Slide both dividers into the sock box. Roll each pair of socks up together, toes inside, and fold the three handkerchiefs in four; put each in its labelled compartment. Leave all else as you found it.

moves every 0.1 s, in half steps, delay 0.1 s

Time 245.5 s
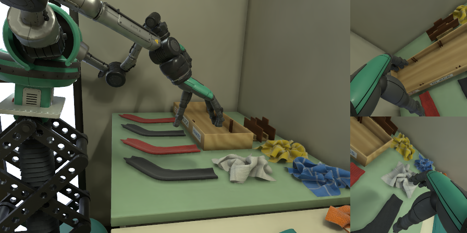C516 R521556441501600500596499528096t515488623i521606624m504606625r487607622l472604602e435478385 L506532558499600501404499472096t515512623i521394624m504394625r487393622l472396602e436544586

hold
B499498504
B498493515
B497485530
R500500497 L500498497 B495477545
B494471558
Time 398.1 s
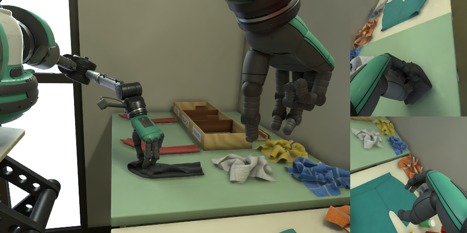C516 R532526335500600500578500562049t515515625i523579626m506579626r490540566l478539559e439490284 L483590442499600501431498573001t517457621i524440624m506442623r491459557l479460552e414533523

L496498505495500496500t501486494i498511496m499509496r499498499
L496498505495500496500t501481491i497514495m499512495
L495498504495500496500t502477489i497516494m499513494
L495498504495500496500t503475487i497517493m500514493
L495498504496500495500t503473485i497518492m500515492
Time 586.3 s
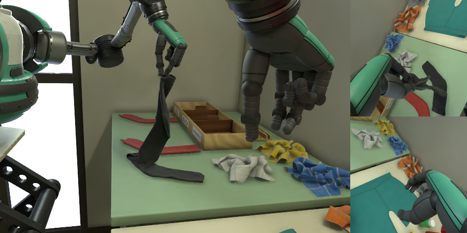C516 R532525335500600500578499562049t515515625i523579626m506579626r490540566l478539559e439490284 L496523443481598507408480533000t515463625i518450625m506455563r490457556l478458551e444514509

L470476513e485474517
L472478511500502503500e488482513
L472478511502502504500e488480513
L472476511502502504500e485472514
L473478510502502504500e485476514
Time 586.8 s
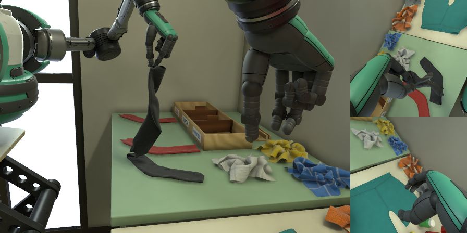C516 R532526335500600500578500562049t515515625i523579626m506579626r490540566l478539559e439490284 L489517446479597508409477534000t515463625i518450625m506455563r490457556l478458551e440508513

L481484506e490484507
hold
hold
hold
hold
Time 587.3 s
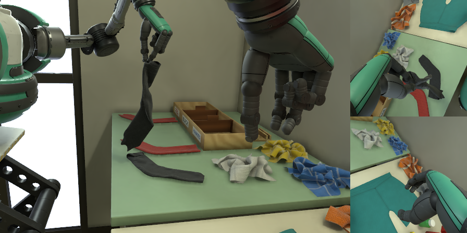C516 R532526335500600500578500562049t515515625i523579626m506579626r490540566l478539559e439490284 L486515447478597509410476535000t515463625i518450625m506455563r490457556l478458551e438504515

hold
hold
hold
hold
hold
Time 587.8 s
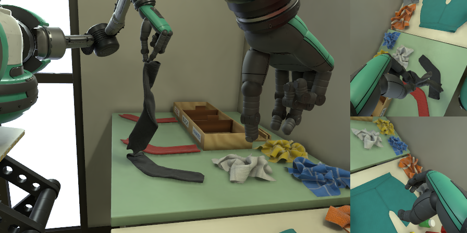C516 R532526335500600500578500562049t515515625i523579626m506579626r490540566l478539559e439490284 L486515447477597509410476535000t515463625i518450625m506455563r490457556l478458551e438504515

hold
hold
hold
hold
hold
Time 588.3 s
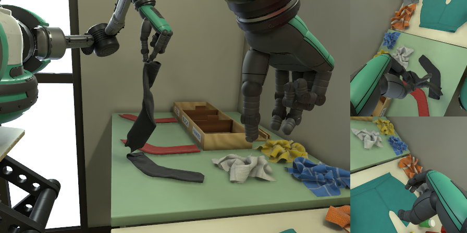C516 R532526335500600500578500562049t515515625i523579626m506579626r490540566l478539559e439490284 L486515447477597509410476535000t515463625i518450625m506455563r490457556l478458551e438504515

hold
hold
hold
hold
hold
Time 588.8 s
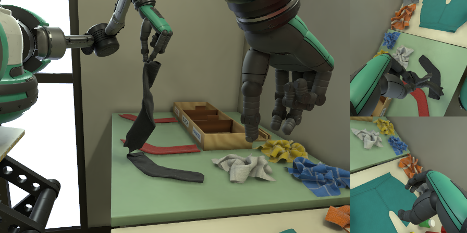C516 R532526335500600500578500562049t515515625i523579626m506579626r490540566l478539559e439490284 L486515447477597509410476535000t515463625i518450625m506455563r490457556l478458551e438504515

hold
hold
hold
hold
hold
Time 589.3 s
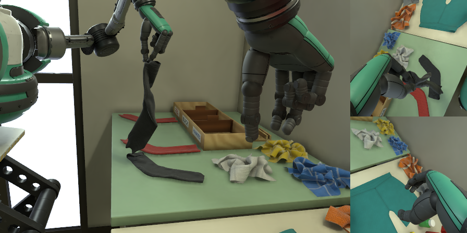C516 R532526335500600500578500562049t515515625i523579626m506579626r490540566l478539559e439490284 L486515447477597509410476535000t515463625i518450625m506455563r490457556l478458551e438504515

hold
hold
hold
hold
hold
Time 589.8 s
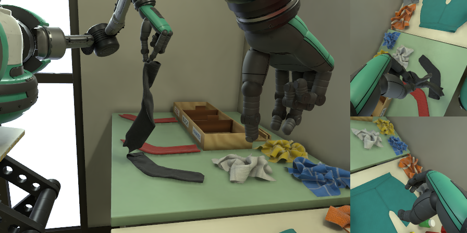C516 R532526335500600500578500562049t515515625i523579626m506579626r490540566l478539559e439490284 L486515447477597509410476535000t515463625i518450625m506455563r490457556l478458551e438504515

hold
hold
hold
hold
hold
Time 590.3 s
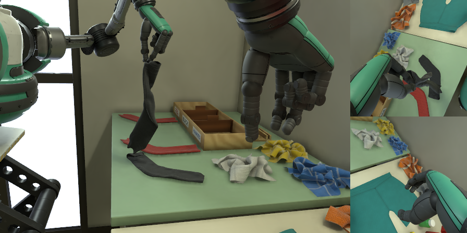C516 R532526335500600500578500562049t515515625i523579626m506579626r490540566l478539559e439490284 L486515447477597509410476535000t515463625i518450625m506455563r490457556l478458551e438504515

hold
hold
hold
hold
hold
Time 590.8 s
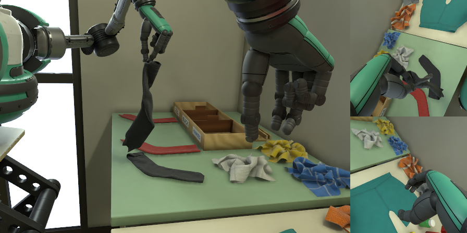C516 R532526335500600500578500562049t515515625i523579626m506579626r490540566l478539559e439490284 L486515447477597509410476535000t515463625i518450625m506455563r490457556l478458551e438504515

hold
hold
hold
hold
hold
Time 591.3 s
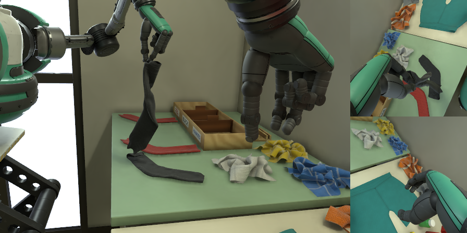C516 R532526335500600500578500562049t515515625i523579626m506579626r490540566l478539559e439490284 L486515447477597509410476535000t515463625i518450625m506455563r490457556l478458551e438504515

hold
hold
hold
hold
hold
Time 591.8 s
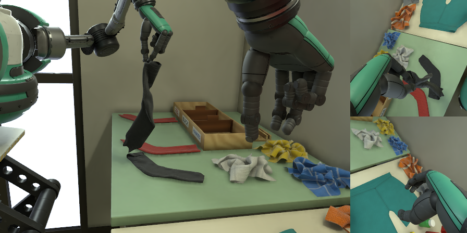C516 R532526335500600500578500562049t515515625i523579626m506579626r490540566l478539559e439490284 L486515447477597509410476535000t515463625i518450625m506455563r490457556l478458551e438504515

hold
hold
hold
hold
hold
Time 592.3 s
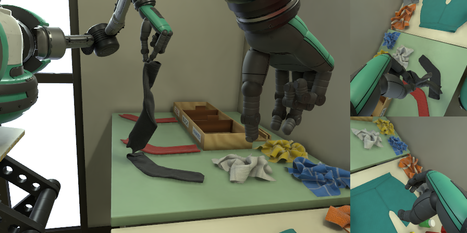C516 R532526335500600500578500562049t515515625i523579626m506579626r490540566l478539559e439490284 L486515447477597509410476535000t515463625i518450625m506455563r490457556l478458551e438504515

hold
hold
hold
hold
hold
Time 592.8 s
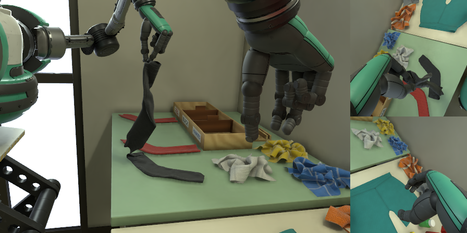C516 R532526335500600500578500562049t515515625i523579626m506579626r490540566l478539559e439490284 L486515447477597509410476535000t515463625i518450625m506455563r490457556l478458551e438504515

hold
hold
hold
hold
hold
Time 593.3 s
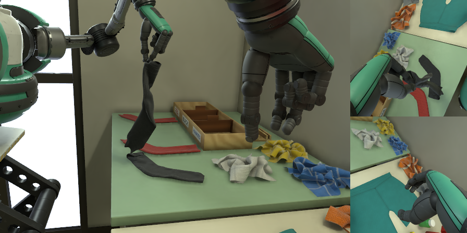C516 R532526335500600500578500562049t515515625i523579626m506579626r490540566l478539559e439490284 L486515447477597509410476535000t515463625i518450625m506455563r490457556l478458551e438504515

hold
hold
hold
hold
hold
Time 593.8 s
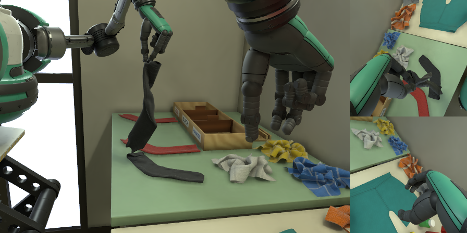C516 R532526335500600500578500562049t515515625i523579626m506579626r490540566l478539559e439490284 L486515447477597509410476535000t515463625i518450625m506455563r490457556l478458551e438504515

hold
hold
hold
hold
hold
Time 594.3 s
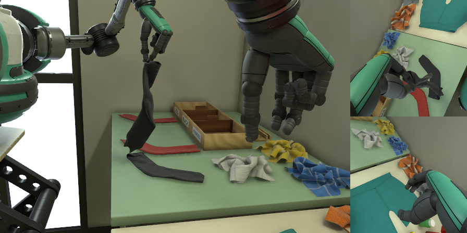C516 R532526335500600500578500562049t515515625i523579626m506579626r490540566l478539559e439490284 L486515447477597509410476535000t515463625i518450625m506455563r490457556l478458551e438504515

hold
hold
hold
hold
hold
hold
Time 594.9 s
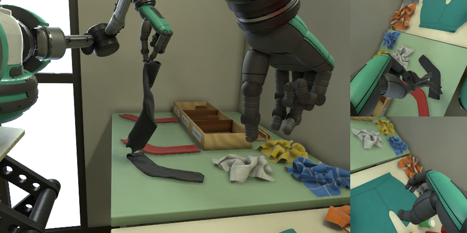C516 R532526335500600500578500562049t515515625i523579626m506579626r490540566l478539559e439490284 L486515447477597509410476535000t515463625i518450625m506455563r490457556l478458551e438504515

hold
hold
hold
hold
hold
hold
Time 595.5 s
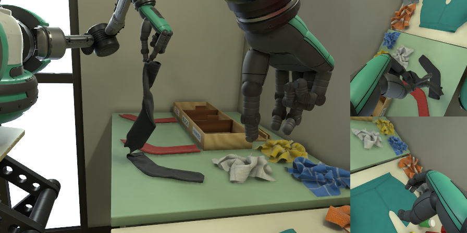C516 R532526335500600500578500562049t515515625i523579626m506579626r490540566l478539559e439490284 L486515447477597509410476535000t515463625i518450625m506455563r490457556l478458551e438504515

hold
hold
hold
hold
hold
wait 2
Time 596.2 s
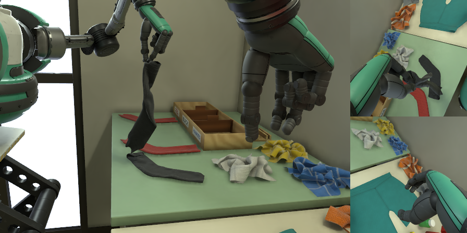C516 R532526335500600500578500562049t515515625i523579626m506579626r490540566l478539559e439490284 L486515447477597509410476535000t515463625i518450625m506455563r490457556l478458551e438504515

hold
hold
hold
hold
hold
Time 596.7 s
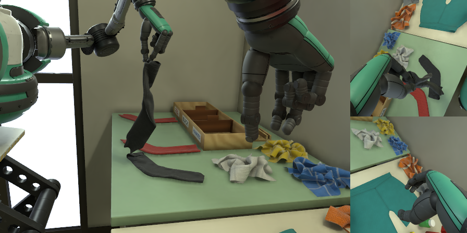C516 R532526335500600500578500562049t515515625i523579626m506579626r490540566l478539559e439490284 L486515447477597509410476535000t515463625i518450625m506455563r490457556l478458551e438504515

hold
hold
hold
hold
hold
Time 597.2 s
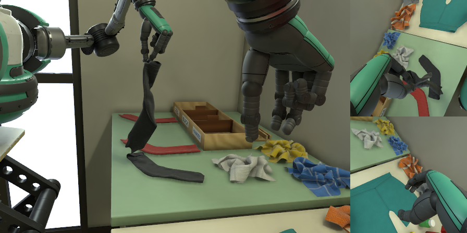C516 R532526335500600500578500562049t515515625i523579626m506579626r490540566l478539559e439490284 L486515447477597509410476535000t515463625i518450625m506455563r490457556l478458551e438504515

hold
hold
hold
hold
hold
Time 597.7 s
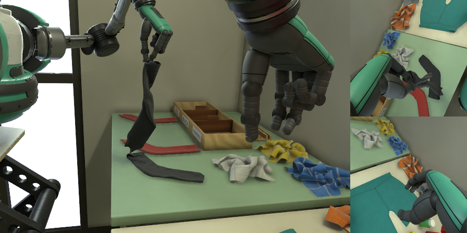C516 R532526335500600500578500562049t515515625i523579626m506579626r490540566l478539559e439490284 L486515447477597509410476535000t515463625i518450625m506455563r490457556l478458551e438504515

hold
hold
L495500504500512500500
L490500507500524500500
L486500509500530500500
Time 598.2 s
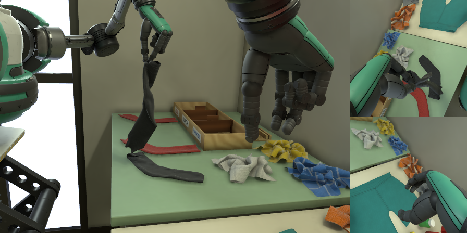C516 R532526335500600500578500562049t515515625i523579626m506579626r490540566l478539559e439490284 L485515447478597510410476537000t515463625i518450625m506455563r490457556l478458551e438505515

L484500511499528502500
L484500511499528502500
L486500509499530502500
L486500509500530500500
L487500510500528500500
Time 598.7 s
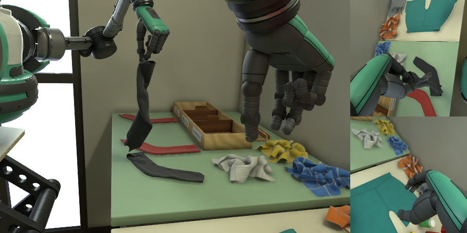C516 R532526335500600500578500562049t515515625i523579626m506579626r490540566l478539559e439490284 L482515450480597514423476559000t516463625i518449625m506455563r490457556l478458551e435507517

L486502509500528500500
L486502509500530500500
L486500509500530500500
L486500509499530502500
L486500509499528502500
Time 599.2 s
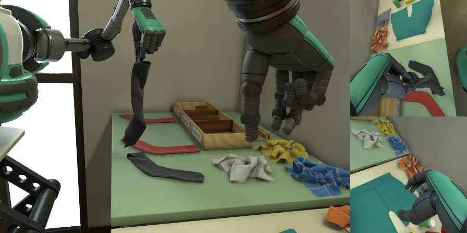C516 R532526335500600500578500562049t515515625i523579626m506579626r490540566l478539559e439490284 L479515453485597519440476576000t516463625i518449625m506455563r490457556l478458551e433509519

L484500511500528500500
L484500511500528500500
L486500509500530500500
L486500509500530500500
L487502510502528501500
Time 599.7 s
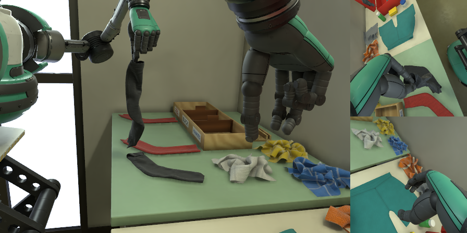C516 R532526335500600500578499562049t515515625i523579626m506579626r490540566l478539559e439490284 L475515455490597522461476589000t516463625i518449625m506455563r490457556l478458551e432511520

L486504509502528501500e494500505
L487504508499526502500e490492507
L488504506500526500500e486486509
L488504506500526500500e491494506
L486504505500526500500e495500504
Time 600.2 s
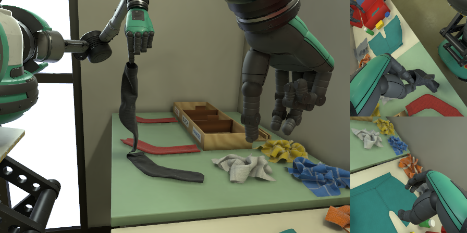C516 R532526335500600500578500562049t515515625i523579626m506579626r490540566l478539559e439490284 L472516457495597524483476596000t516463625i518449625m506455563r490457556l478458551e430510521

L487506508499524502500
L490504507500524500500
L490506507500526500500
L486506505500526500500e496498502
L485506507502526501500e487484508
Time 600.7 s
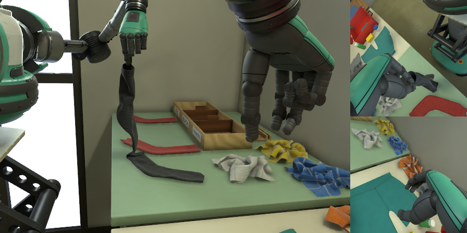C516 R532526335500600500578500562049t515515625i523579626m506579626r490540566l478539559e439490284 L470518459501597524505476597000t516463625i518449625m506455563r490457556l478458551e429511522

L487504508502524501500
L487504508500526500500
L488506506499526502500
L490504507500526500500e495496504
L490504507500524500500e491488506
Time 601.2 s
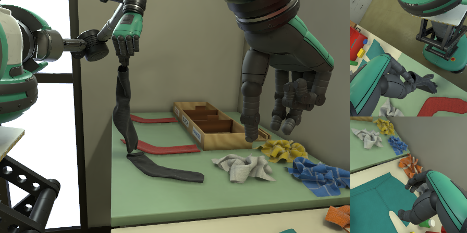C516 R532526335500600500578500562049t515515625i523579626m506579626r490540566l478539559e439490284 L466519461506597523527476593000t516463625i518449625m506455563r490457556l478458551e427510523

L487504508500524500500e491490506
L485506507500526500500e496498502
L488506506500524500500e496498502
L492502504500516500500e496494502
hold
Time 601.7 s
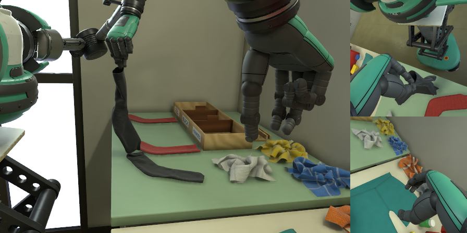C516 R532525335500600500578499562049t515515625i523579626m506579626r490540566l478539559e439490284 L464521462511597521546476585000t516463625i518449625m506455563r490457556l478458551e425509524

hold
hold
hold
L500500500
hold
